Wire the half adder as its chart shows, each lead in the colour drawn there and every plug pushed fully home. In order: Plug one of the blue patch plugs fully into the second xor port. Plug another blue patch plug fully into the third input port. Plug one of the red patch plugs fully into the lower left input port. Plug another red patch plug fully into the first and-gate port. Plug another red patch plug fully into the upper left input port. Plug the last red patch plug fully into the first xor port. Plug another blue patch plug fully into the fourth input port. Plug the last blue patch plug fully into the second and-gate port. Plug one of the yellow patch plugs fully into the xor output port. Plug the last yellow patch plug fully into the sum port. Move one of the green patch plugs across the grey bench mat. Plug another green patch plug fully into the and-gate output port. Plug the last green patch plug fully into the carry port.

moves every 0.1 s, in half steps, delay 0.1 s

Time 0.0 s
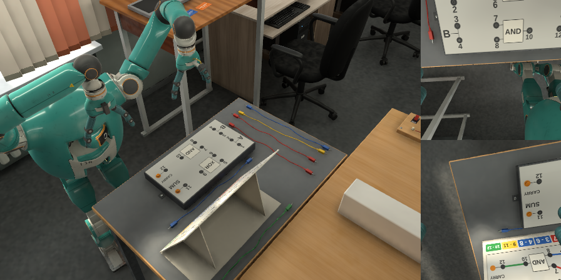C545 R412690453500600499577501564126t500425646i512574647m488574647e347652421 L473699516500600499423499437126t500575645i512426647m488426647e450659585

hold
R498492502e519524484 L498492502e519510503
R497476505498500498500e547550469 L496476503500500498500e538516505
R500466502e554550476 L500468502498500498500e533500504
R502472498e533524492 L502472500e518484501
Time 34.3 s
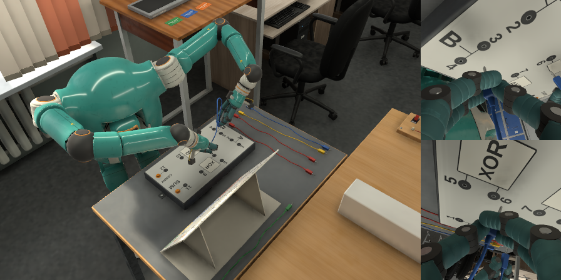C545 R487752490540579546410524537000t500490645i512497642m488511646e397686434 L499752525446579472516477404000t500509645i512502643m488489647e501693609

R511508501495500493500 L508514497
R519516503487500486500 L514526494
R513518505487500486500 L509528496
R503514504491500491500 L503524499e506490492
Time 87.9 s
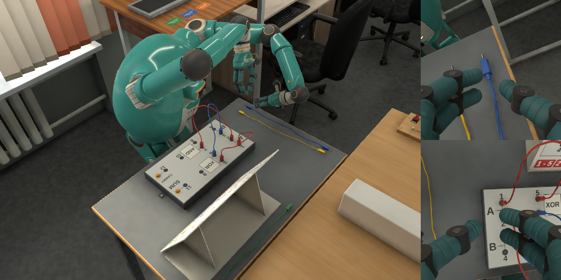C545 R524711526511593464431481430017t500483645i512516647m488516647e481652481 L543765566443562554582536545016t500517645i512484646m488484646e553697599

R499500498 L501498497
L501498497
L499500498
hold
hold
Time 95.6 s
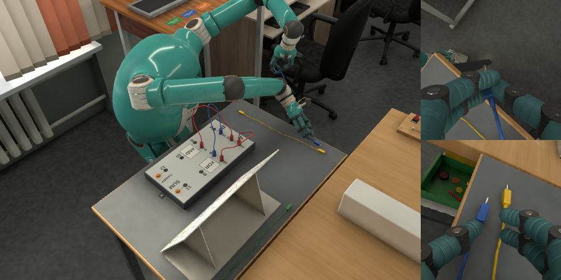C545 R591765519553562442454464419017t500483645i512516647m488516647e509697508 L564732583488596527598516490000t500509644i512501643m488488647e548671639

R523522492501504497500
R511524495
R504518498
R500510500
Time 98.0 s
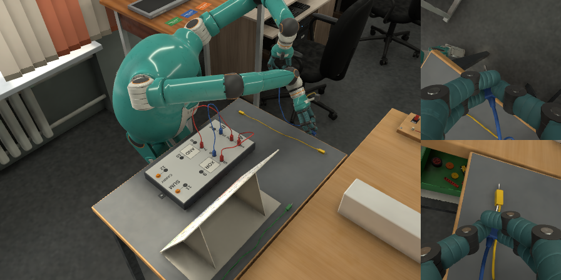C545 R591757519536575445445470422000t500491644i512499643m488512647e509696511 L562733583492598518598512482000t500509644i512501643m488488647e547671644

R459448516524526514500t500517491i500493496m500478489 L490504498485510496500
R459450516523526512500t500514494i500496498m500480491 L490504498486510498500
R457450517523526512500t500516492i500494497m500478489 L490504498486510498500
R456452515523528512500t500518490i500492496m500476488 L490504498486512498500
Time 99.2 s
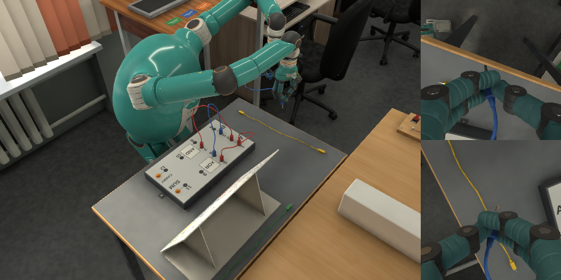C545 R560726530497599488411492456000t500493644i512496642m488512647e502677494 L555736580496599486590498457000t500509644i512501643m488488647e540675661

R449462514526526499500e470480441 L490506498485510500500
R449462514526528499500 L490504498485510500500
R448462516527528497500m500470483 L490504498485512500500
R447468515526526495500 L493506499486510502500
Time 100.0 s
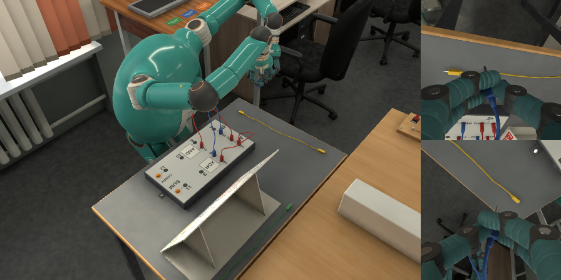C545 R536710538508596528401510496000t500493644i512496642m488512647e486672467 L551737579490593464583488445000t500510645i512501643m488489647e535679671

R441498509520522491500 L492504497487510501500
R450500507517520490500t500522487 L493504499490508502500
R461502506513514494500 L495502498492506501500
R474502505509510496500t500518491i500493496m500473486 L497502499495504502500
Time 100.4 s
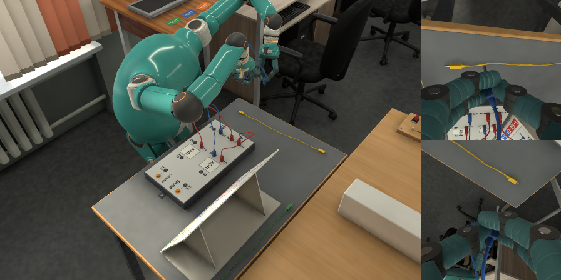C545 R524710540521590539402517514000t500493644i512496642m488512647e474672456 L549738578487589457579484441000t500510645i512501643m488489647e533680674

R486500504t500512495i500498499m500477489 L500502500
Rt500507498i500501501m500481491
R500500500t500508497
hold
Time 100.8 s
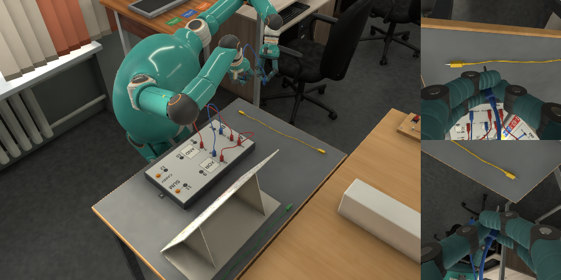C545 R522710541523588541403517518000t500491645i512498643m488511647e471672453 L549738578485588456579483440000t500510645i512501643m488489647e532681675

B500499499
B496496493
B489490483
B482483471
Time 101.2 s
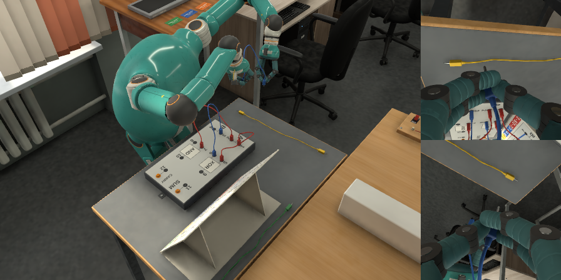C545 R520710539523589540403517519000t500491645i512498643m488511647e469672452 L548739576484588456578483439000t500510645i512501643m488489647e532681674

B476477460
R494498496502500499500 B471472452
B467470448
B466469446
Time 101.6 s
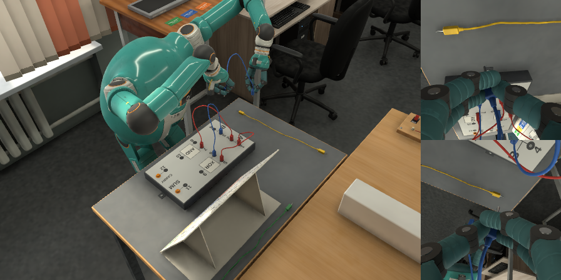C545 R500710524529588537407517531000t500491645i512498643m488511647e442672445 L532739557479588458569483430000t500510645i512501643m488489647e530681658

B468470447
R501500502 B471473452
B475477459
B481483469
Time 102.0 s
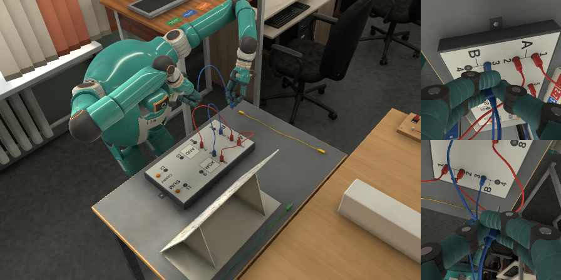C545 R472710509534588533413517545000t500491645i512498643m488511647e402672440 L510738536473589462557483420000t500510645i512501643m488489647e523681636

B488489480
hold
hold
hold
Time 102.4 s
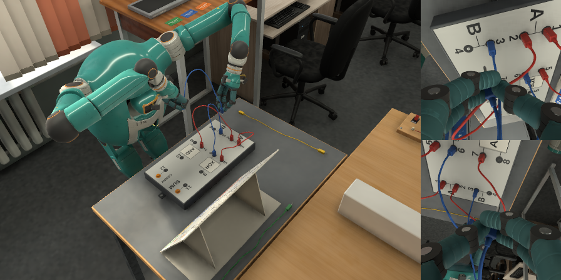C545 R463710506536588531415517550000t500491645i512498643m488511647e385672440 L502738531471589464553483417000t500510645i512501643m488489647e520681627

hold
hold
hold
hold
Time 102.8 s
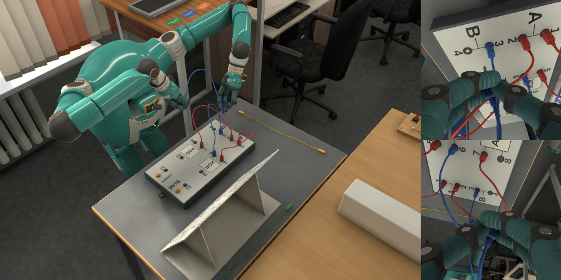C545 R464710506536588531415517550000t500491645i512498643m488511647e386672440 L503738531471588463553483417000t500510645i512501643m488489647e520681628

hold
R503530503501500499500 L490508504497500503500
R506562506503500494500 L479518507494500503500
R508586506504500493500 L473528509491500506500
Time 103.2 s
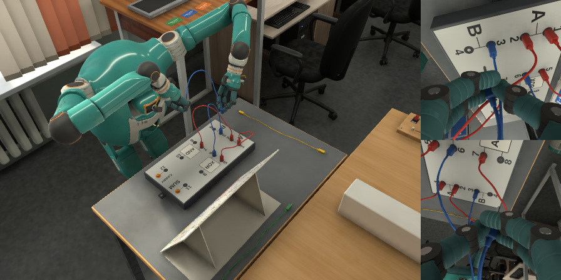C545 R465714506536588531415518550000t500491645i512498643m488511647e386673440 L501740532470588462554483417000t500510645i512501643m488489647e520681628

R511598506504500493500 L469532511490502507500
R511606509504502493500 L469536508490502507500
R511602509506502492500t500511495i500498499m500481491e504552487 L473538504490502507500
R511590509507500490500t500514493i500496497m500478489 L483538500490500507500
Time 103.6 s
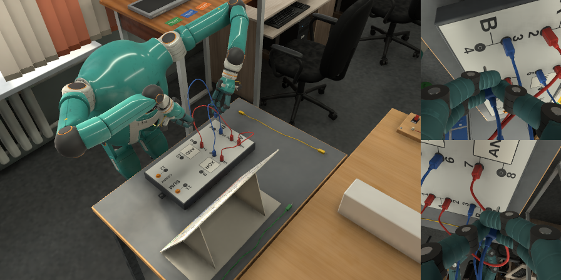C545 R467736508541584534416520551000t500491645i512498643m488511647e388685437 L494747533466583456554479418000t500510645i512501643m488489647e518683633

R510576507506500492500t500517491i500494496m500476488 L492534494491500506500
R510558507506500492500t500516492i500495497m500477488 L494526494494500503500
R508540506506500492500t500512494i500498499m500479490 L499518496496500501500
R504520504t500509496i500501500m500481491 L499510499
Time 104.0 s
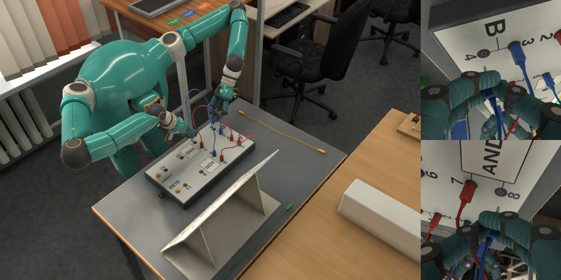C545 R470751510547580538418523552000t500491645i512497642m488511647e389696435 L492754532463579452554477419000t500510645i512501643m488489647e519685633

hold
hold
Ri500499500
R499502499
R497508497499500499500 L501506499
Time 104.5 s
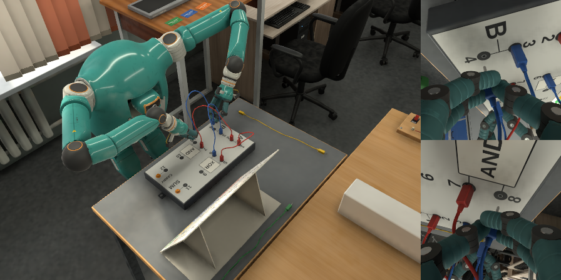C545 R470753510548579539418524552000t500491645i512498642m488511647e389698435 L492754532463579451554476420000t500510645i512501643m488489647e519686633

R496512496497500497500 L503514497
R496512496497500497500 L503516497
R499510499496500499500 L501512499
R500510500 L500510500
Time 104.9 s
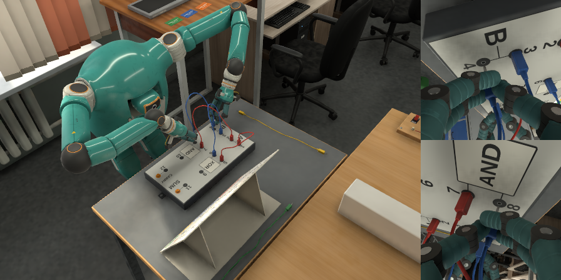C545 R469755509549579537419526552000t500491645i512498643m488511647e388700434 L493757532462579451554476420000t500510645i512501643m488489647e520686632

R500510500 L500508500
R500510500 L500508500
R500508500 L500508500
L500506500
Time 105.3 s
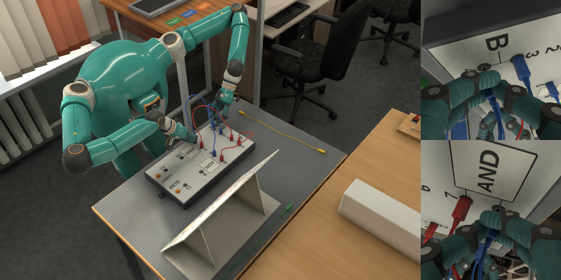C545 R469757509549579537419527551000t500491645i512498643m488511647e388701435 L493759532463579451554476420000t500510645i512501643m488489647e520687631

R500504500t500513494i500497498m500480490 Lt500489495i500502499
Rt500516493i500495497m500478489 L500504500t500486493i500504497m500519491
Rt500518491i500493496m500476487 Lt500483492i500506497m500521490
Rt500522488i500490495m500473485 Lt500479489i500509495m500524488
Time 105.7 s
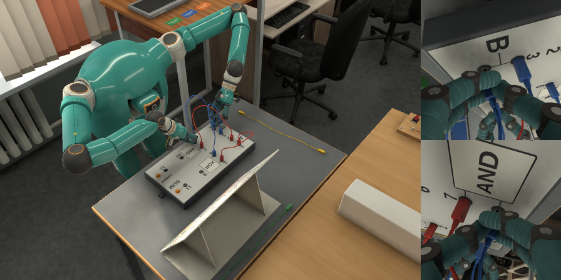C545 R469757509549579537419527551000t500491645i512497642m488511647e388701434 L493759532463579451554476420000t500509644i512502642m488489646e520687631

R500506503t500525485i500489493m500470483 L497506500t500477487i500510494m500527486
R501510504t500524486e506500500 L497510500t500476486i500510494m500528485
R501514504t500524486i500490494 L497514500i500510494
R501516504 L497518500
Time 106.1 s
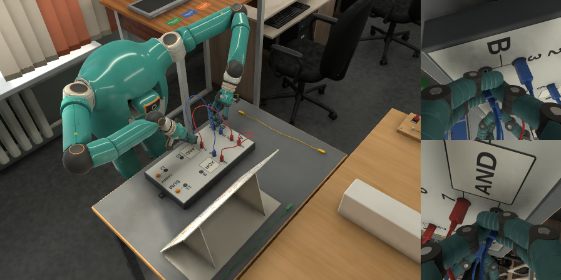C545 R469758510549579537419527551000t500492644i512495641m488511647e389702435 L492760532463579451555476420000t500508644i512503641m488489647e521687631

R499518501 L499520501
R497522500 L500520503
R499524499 L500522500
R501522501 L500520500
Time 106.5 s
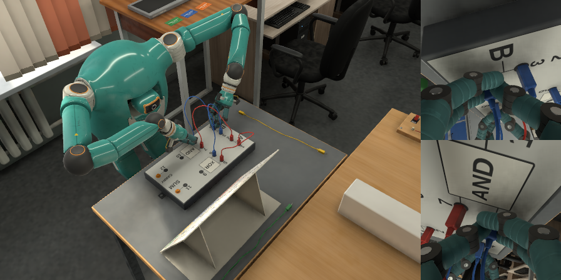C545 R469760510550578537419528551000t500492644i512495641m488511647e389703435 L492762532463578450555475420000t500508644i512504641m488489646e521688631

L499522501t500475485m500526488
R500520500t500527483m500474487
R500516500 L500514500
R500512500 L499510501
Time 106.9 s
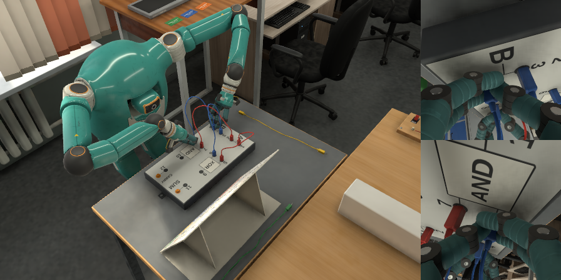C545 R469761510550578537419528551000t500492644i512495641m488510646e389704434 L492763532463578450555475420000t500508644i512504641m488489647e521689630

R500512500 L499510501
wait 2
R500508500t500518491i500494497m500482493 L499506501t500483491i500506497m500518493
R500502500t500504498i500499499m500496499 L499504501t500496498i500502499m500504499
Rt500499500i500501500m500501500 L499504501t500501500i500499500m500499500
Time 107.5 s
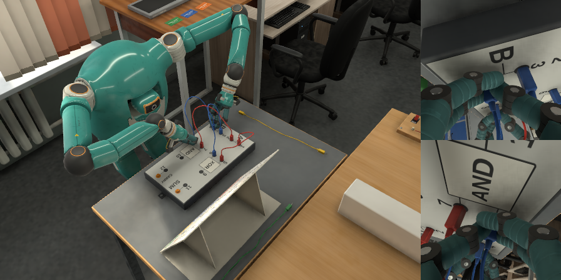C545 R469760510550578537419527551000t500492644i512495641m488511647e389703434 L492763532463578451555476420000t500508644i512504641m488488647e521689630

Rt500498500i500502500m500502500 Lt500502500i500498500m500498500
Rt500497499i500503500m500503499 Lt500503500i500496500m500497500
Rt500495500i500508501m500504499 Lt500505500i500492501m500495499
Ri500515503m500505499 Lt500507500i500487503
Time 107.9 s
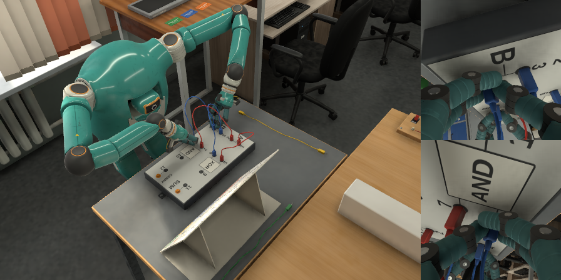C545 R469761510549579537419527551000t500489644i512496641m488514647e389703435 L492763532463579451555476420000t500511644i512502641m488486647e521689630

R497498497t500496501i500516504m500503500 L501498501t500507501i500486504m500498499
R486484488t500497501i500512504m500501500 L511484512t500503501i500486505
R478468477500498503500i500508503 L522466523503502500500i500487505m500501500
R488446470497496508500m500499500e477444500 L527440516507504496500i500493502
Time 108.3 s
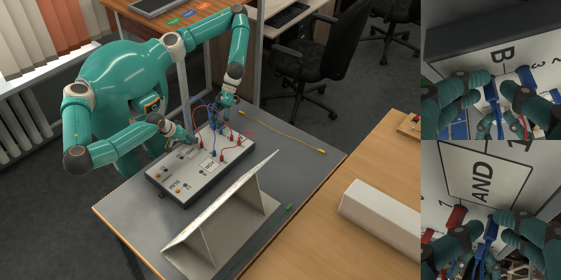C545 R468759509549579537419527551014t500484645i512512645m488518646e387702434 L493761533463579451555476420015t500518645i512489645m488483646e520688632

R505426468493494513500 L530422499511506492500i500498500
R516416471491492514500 L530416488513508490500
R520418472490490515500 L527416482514510492500i500501500e509472466
R522418474490490515500 L526414481514510489500e512474458
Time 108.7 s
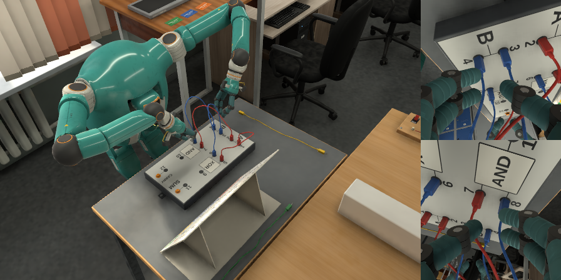C545 R468744502541584535415523547016t500483645i512516646m488517646e385690435 L500746534465584459550479416017t500517645i512483646m488483646e519684633

R523416475490490515500 L524414479514510489500e512474452
R523418475490492515500 L523416481514508489500e512476444
R524418476490492513500 L524416479513508487500e509474446
R522430479491492511500 L522428482512508489500
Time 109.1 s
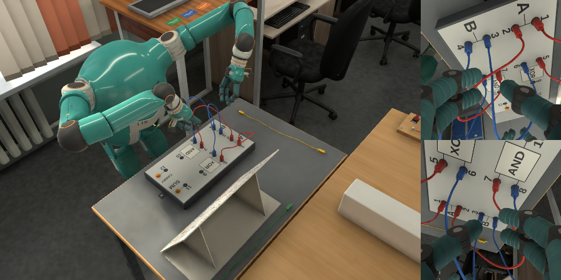C545 R472726496529591530409516539016t500483645i512516646m488517646e391679439 L506726530470591471542485411017t500517645i512483647m488483646e521678622

R517440483491494511500 L517438483510506493500
R512456486493496507500 L513454487509504494500
R510468490496498504500 L509466492506504494500
R506484494497498503500 L504482496
